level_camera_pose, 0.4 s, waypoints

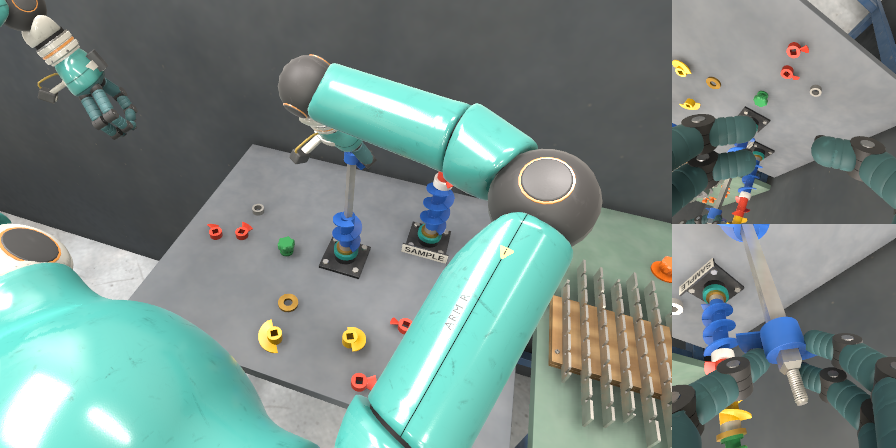R 46 468 626, 31 79 54, -65 -24 72, 17, tips 0 -18 145, 12 21 147, -12 12 145. L -356 484 697, 49 87 -6, -19 18 97, 32, tips 0 25 130, 12 -24 131, -12 -24 130. Base. Camera 763, 2 72 69, 100 -3 0
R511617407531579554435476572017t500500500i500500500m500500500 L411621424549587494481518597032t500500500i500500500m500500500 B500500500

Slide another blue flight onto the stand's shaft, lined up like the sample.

R512640406531579553435476572002t500506498i500488496 L411621424549587494481518597033
